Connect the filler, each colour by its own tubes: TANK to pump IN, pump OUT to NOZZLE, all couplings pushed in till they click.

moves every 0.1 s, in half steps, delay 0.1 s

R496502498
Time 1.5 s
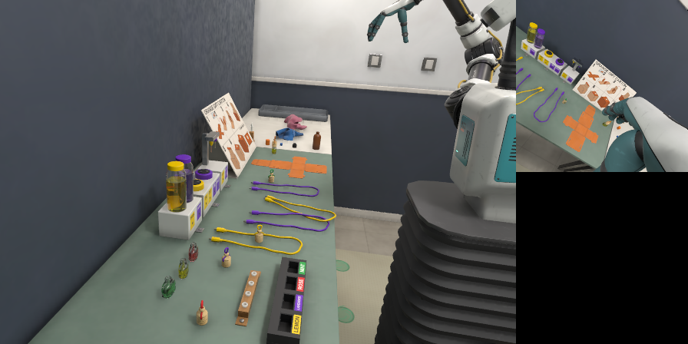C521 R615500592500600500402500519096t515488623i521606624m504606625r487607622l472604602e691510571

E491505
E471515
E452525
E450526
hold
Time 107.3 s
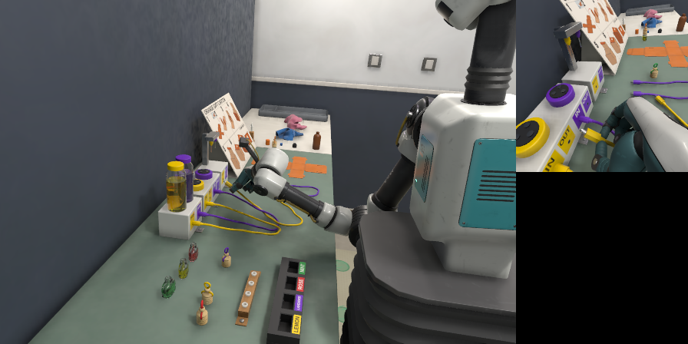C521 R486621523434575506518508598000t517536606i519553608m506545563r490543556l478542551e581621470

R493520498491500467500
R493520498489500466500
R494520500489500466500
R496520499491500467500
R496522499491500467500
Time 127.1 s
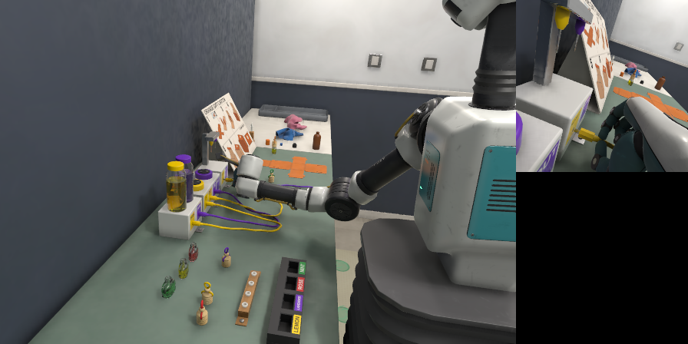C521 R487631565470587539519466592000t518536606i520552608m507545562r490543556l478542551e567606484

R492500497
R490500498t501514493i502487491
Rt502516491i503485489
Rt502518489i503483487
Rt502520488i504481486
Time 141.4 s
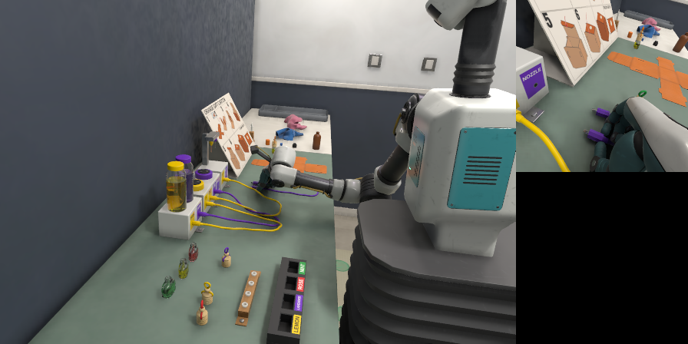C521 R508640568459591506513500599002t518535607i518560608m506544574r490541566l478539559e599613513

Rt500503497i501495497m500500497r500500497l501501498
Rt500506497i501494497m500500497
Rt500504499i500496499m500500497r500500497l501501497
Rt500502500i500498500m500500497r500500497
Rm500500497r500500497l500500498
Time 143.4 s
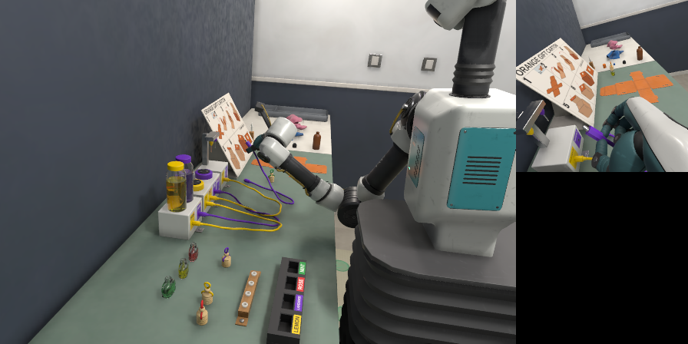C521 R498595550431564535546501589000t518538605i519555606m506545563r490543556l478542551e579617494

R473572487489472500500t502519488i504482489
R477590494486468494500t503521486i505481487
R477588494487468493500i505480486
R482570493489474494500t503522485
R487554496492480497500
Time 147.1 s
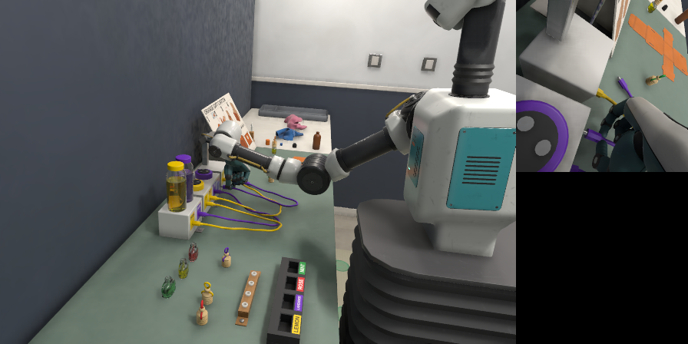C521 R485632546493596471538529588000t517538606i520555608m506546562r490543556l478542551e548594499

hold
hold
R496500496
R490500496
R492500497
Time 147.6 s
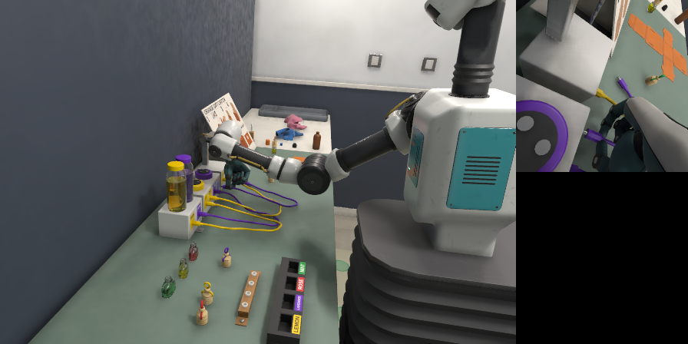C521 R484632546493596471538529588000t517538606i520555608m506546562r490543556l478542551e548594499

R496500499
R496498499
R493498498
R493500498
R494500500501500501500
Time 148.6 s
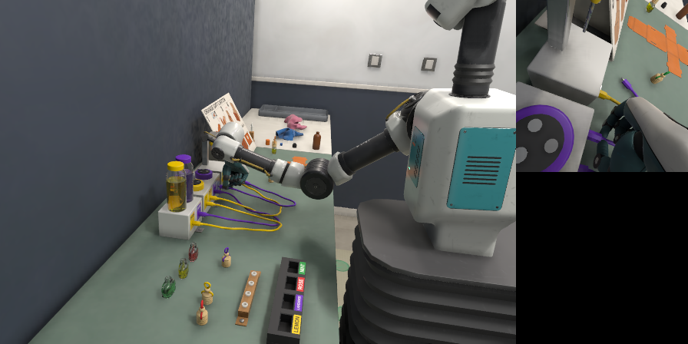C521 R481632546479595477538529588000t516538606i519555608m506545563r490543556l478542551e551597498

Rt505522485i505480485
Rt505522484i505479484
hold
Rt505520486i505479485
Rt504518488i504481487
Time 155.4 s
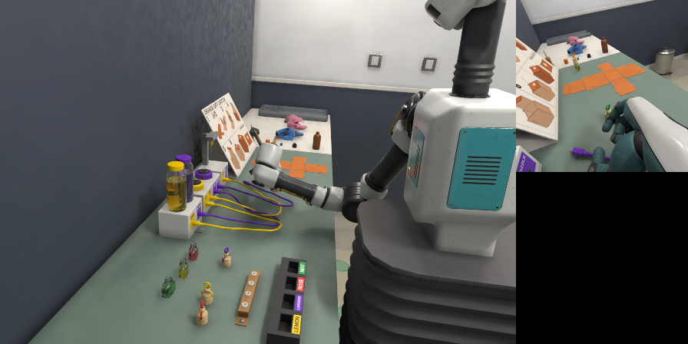C521 R508621568451570551572499570013t518527606i518567608m506543574r490540566l479539560e583616500

hold
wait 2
R494508506496498496500
R487514513489498489500
R481520518483496483500
R478524521479494481500
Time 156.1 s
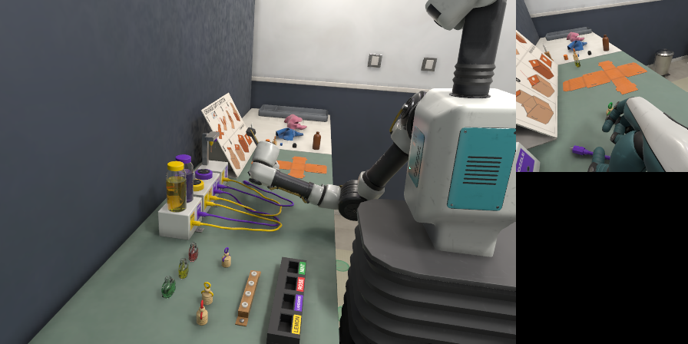C521 R506623570454576547571499571013t518527606i518567608m506543574r490540566l479539560e581615501

R478526524478494480500
R480526522479494478500
R481528518483496483500
R486530514487496487500
R491532508493498493500
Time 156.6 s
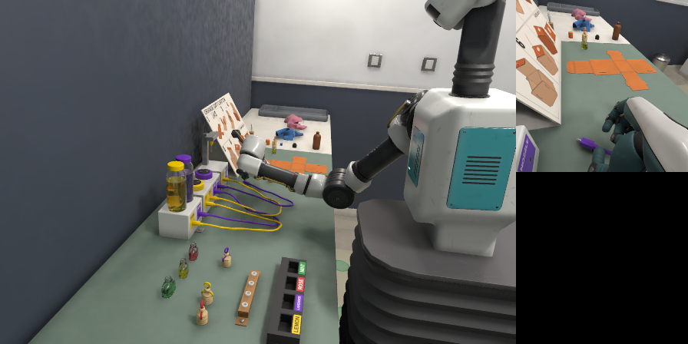C521 R501631576467590529567500574013t518527606i518567608m506543574r490540566l479539560e570608506

R496532504
R497534500
R500530500
R500518500
hold
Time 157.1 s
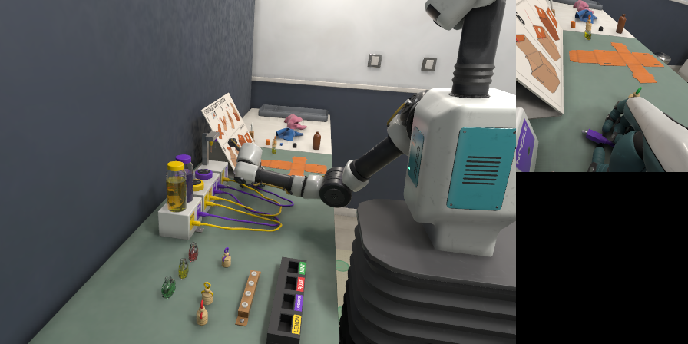C521 R499640577469591528567500574013t518527606i518567608m506543574r490540566l479539560e567607505

hold
Rt500505500i500495500
hold
Ri500495500
Ri501495500
Rt500501500i501495500
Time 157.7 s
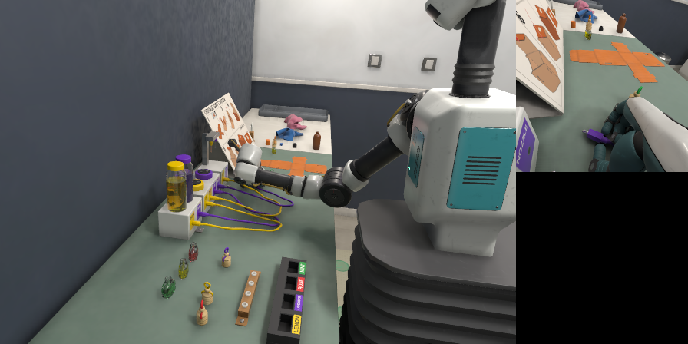C521 R499640577469591528567500574005t518532606i518562608m506543574r490540566l479539560e567607505

Rt500502500i501495500
Rt499503500i500495500
Rt500501500i499500500
Rt500501499i500498499m500500499r500500499l500500499
Rt500503498i501496498m500500497r500500497l501500498
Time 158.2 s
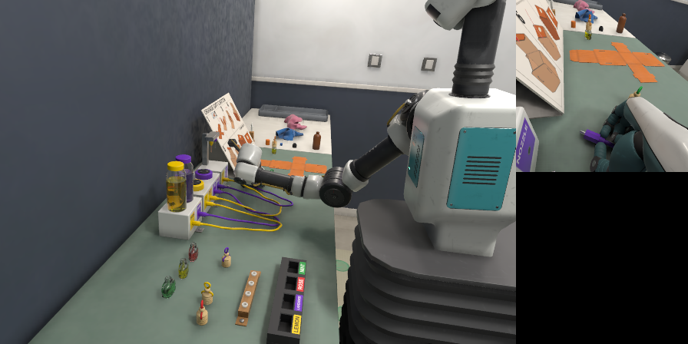C521 R499640577469591528567500574001t518534606i519556608m506543574r490540566l479539560e567607505

Rt500506497i501494497l501500497
Rt500504498i500497498m500500497r500500497
Rt500503499i500498499m500500497r500500497l501500497
Rm500500497r500500497
Rm500500497l500501498
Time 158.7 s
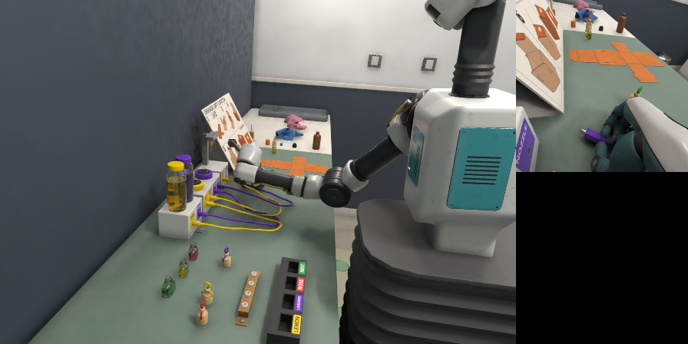C521 R499640577469591528567500574000t518535606i519555607m507543570r490540562l479539556e567607505

R501498499t500504499i501496499r499501498
R501480499t500507497i501493497m500501498l500501499
R501460499501498501500t501511495i502490495m500501498r500501498l500501498
R500454497506490506500i502490494m500500497r500501498
R499460496508480511500t501511494i502490494m500500497r500501498l500501498
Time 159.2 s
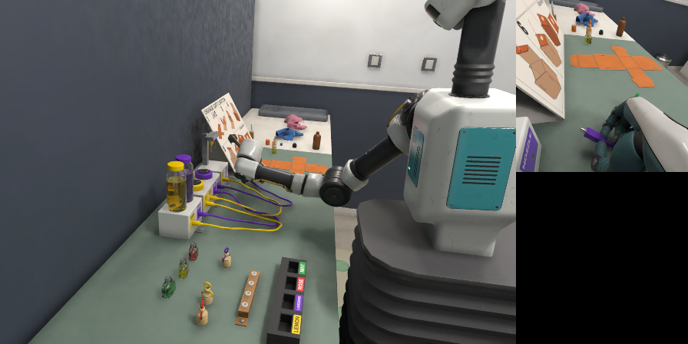C521 R499634577468590528566500575000t518536606i519554607m507544566r490541559l479540553e567606506

R496470496511474514500m500501498
R497474497512472516500r500501498l500501499
R496478496512472516500m500501499l500501499
R496478496511472517500
R496478496511472517500
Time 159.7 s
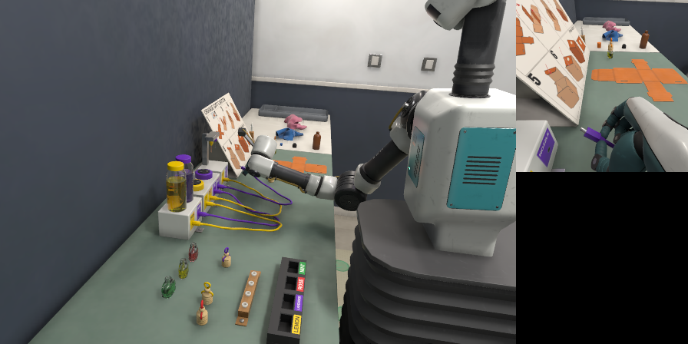C521 R497626576449582527546499589000t518536606i519554607m507545563r490542556l478542551e579611509

R496478499512472516500
R494480497512472516500
R494482497510474516500
R497484497507478513500
R499488499506484509500
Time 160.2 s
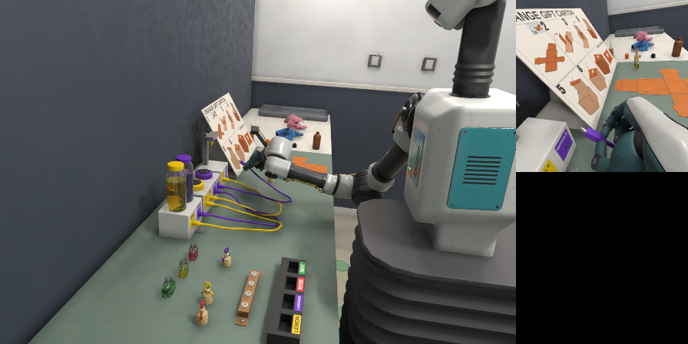C521 R495620576433571519522495597000t518536606i519554607m507545563r490542556l478542551e594611515

R499494499504492504500
hold
hold
R500502497
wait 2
R499506499500502492500
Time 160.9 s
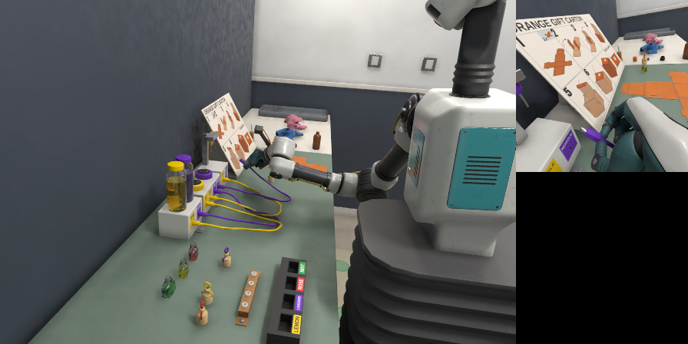C521 R495619576430569517517493598000t518536606i519554607m507545563r490542556l478542551e598610517

R499512499499502482500
R496516499499502476500
R494518500498504472500
R494520500496504467500
R496520499498504466500
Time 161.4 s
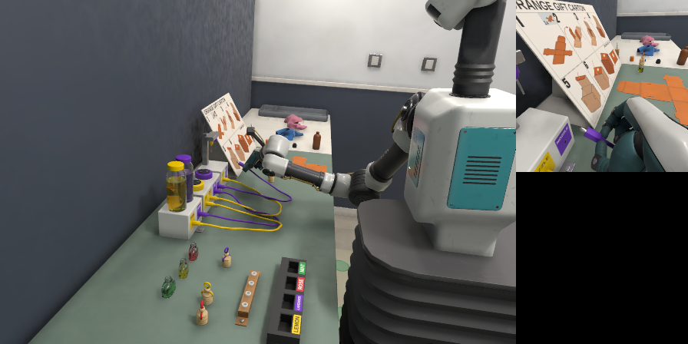C521 R494623576442580518518492598000t518536606i519554607m507545563r490542556l478542551e590611514

R496522499498504466500
R496522499498504466500
R494520500498504469500
R494520500499504470500
R492516500500504477500
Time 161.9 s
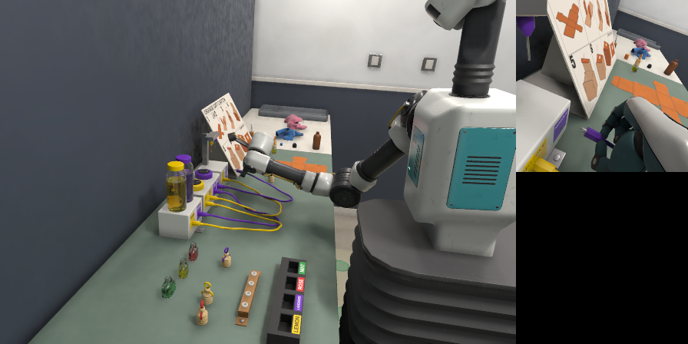C521 R494629576470594517519488598000t518536606i519554607m507545563r490542556l478542551e574608509

R486512500499502484500
R482508501
R479506504
R486504500
R496500499
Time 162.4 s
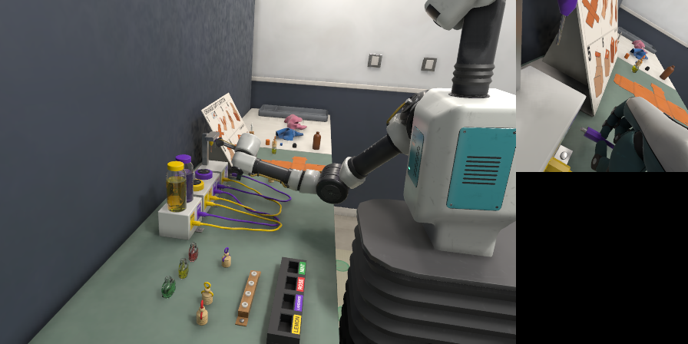C521 R490632577483597516519487597000t518536606i519554607m507545563r490542556l478542551e564604507

hold
hold
R497500497
R493502498
R492500500
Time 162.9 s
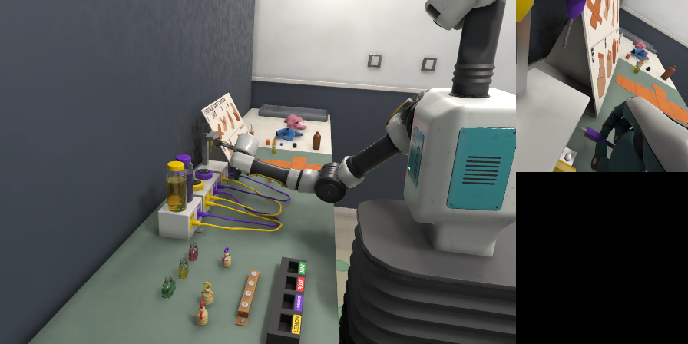C521 R489632577483597516519487597000t518536606i519554607m507545563r490542556l478542551e563603506

R492500500
R493500498
R494500497
R493498498
R493498498t501513493i502488493r499501500
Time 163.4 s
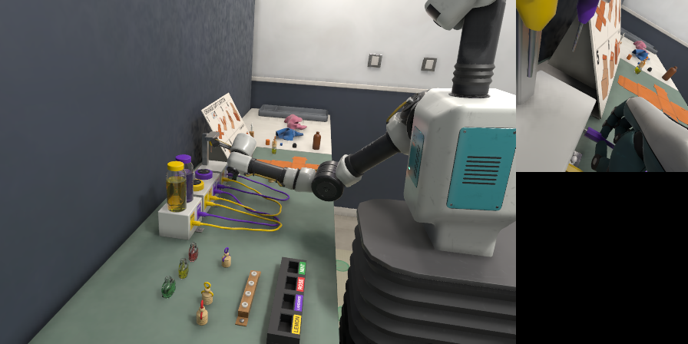C521 R487632577483597516519487597000t518536606i519554607m507545563r490542556l478542551e561602506

Rt502515491i503486491
Rt502517490i503484489
Rt503519488i504482487
Rt503521486i504480485
Ri504481486
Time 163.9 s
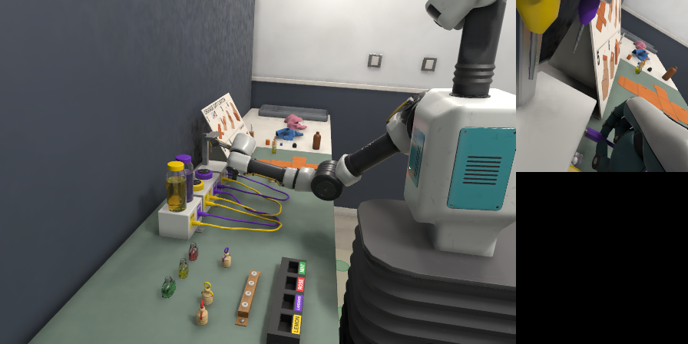C521 R487632577483597516519487597000t517537606i519554607m507545563r489543556l478542551e560602506

Rt503518489i504483488
R494498497t503516491i504484490
R490498496t502515491i503485490
R485498496t502514492i503486491
R482496495
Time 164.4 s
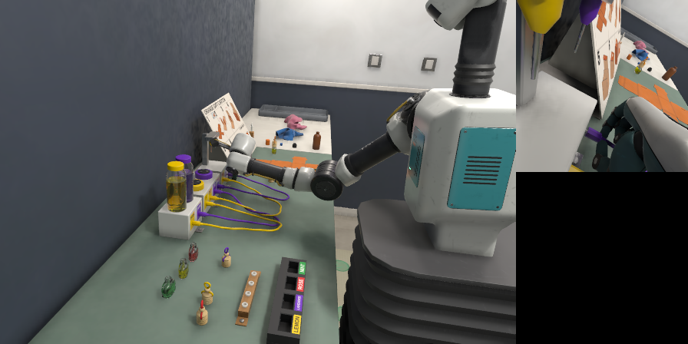C521 R486632577483597516519487597000t517537606i519554608m507545563r489543556l478542551e560601506

R480496497t503513493i503486492
R479496495t503513493
R475496494i503487492
R473498493
R477498494
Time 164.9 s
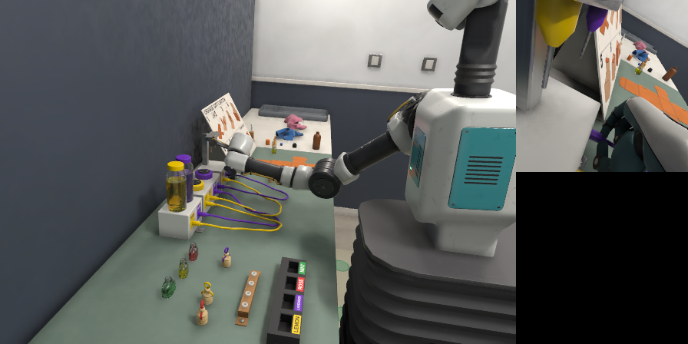C521 R485632578483597517520487597000t516537606i519554608m507545563r489543556l478542551e557600505

R479496493
hold
hold
R486498494
R493498496
R499498496
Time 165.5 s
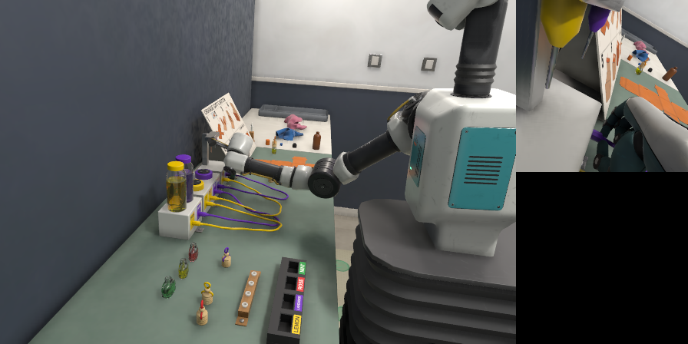C521 R485632577483597517520487597000t516538606i519555608m507545563r489543556l478542551e557600505

R501500496
R504500496t503511493
R504500496
R504500496501500499500
hold
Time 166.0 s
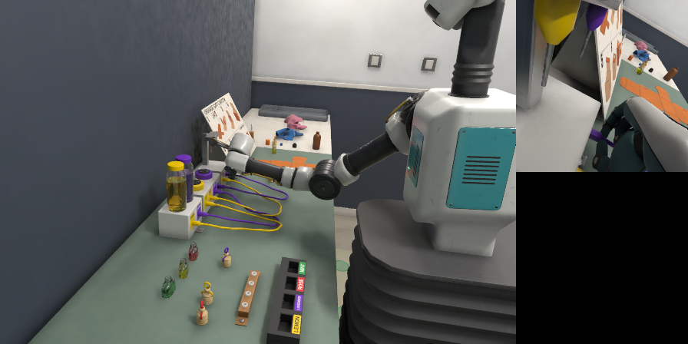C521 R485632577482597516519487597000t517538606i519555608m507545563r489543556l478542551e559601505

hold
R503500497
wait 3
Rt502512494
Rt501509495i502491494m500500502r500500501l501499501
Rt501501499i501500498m500498506r500500503l501498503
Rt500494502i499507500m500499507r500499506l501497506
Rt500494501i499509500m500499508r500498508l501498506
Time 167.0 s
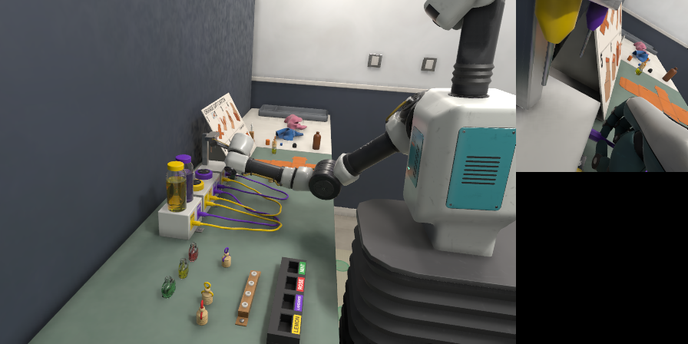C521 R485632577483597517519486597000t518537606i519555608m507544565r490543557l478541552e559601505

Rt499494500i498508500m499500506l500499504
Rt500497500i499503500r500499503l500500503
Rt500499500m500500502r500500502
R501498499
R506484494
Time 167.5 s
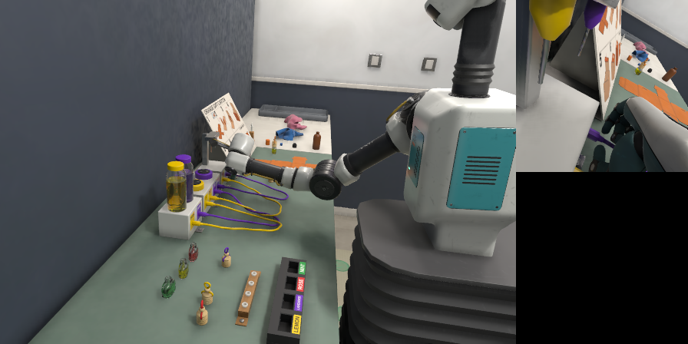C521 R486632578483597517519486597008t518530607i518564608m506543574r490540566l478539559e559601505

R513468493
R518464493501500510500
R520468495501498521500t500499500i500501500
R520472495502496528500
R521474496502496534500t500498500i500502500
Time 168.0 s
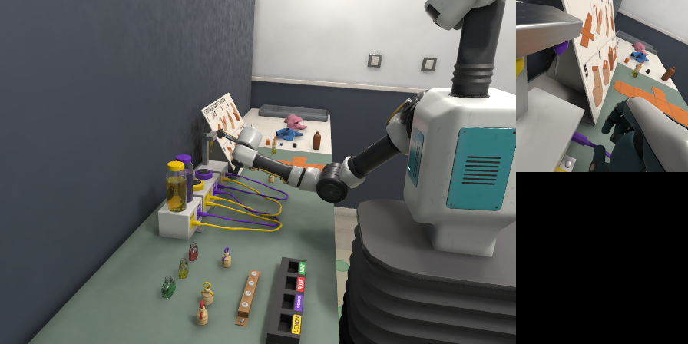C521 R489624576473595517519488597009t517530606i518564608m506543574r490541566l478539560e565604507

R521478496502496537500
R521478496504494535500t500498500
R521478496504494535500i500501500
R521480496502496537500
R518482496502496534500
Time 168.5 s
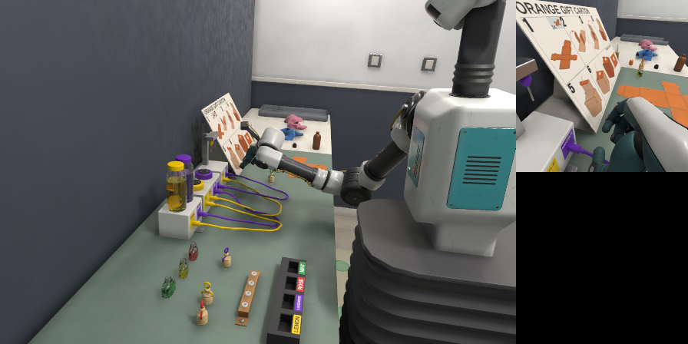C521 R493617576443580518518491598012t518528606i518566608m506543574r490541566l478539560e585610514

R514486497502496525500
R509492497501498516500
hold
R499500499
R499500499
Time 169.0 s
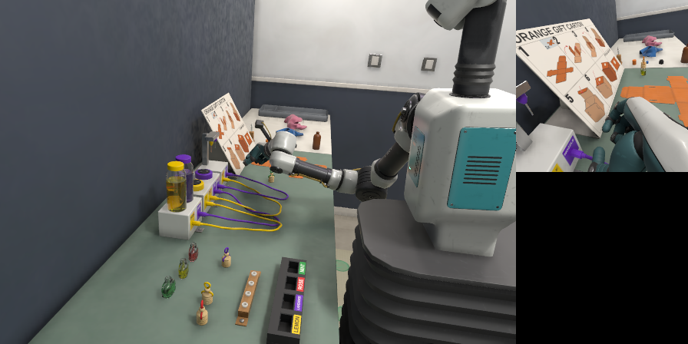C521 R495614575430569517518493598012t518528606i518566608m506543574r490541566l478539560e597609519

hold
hold
hold
R497502497
hold
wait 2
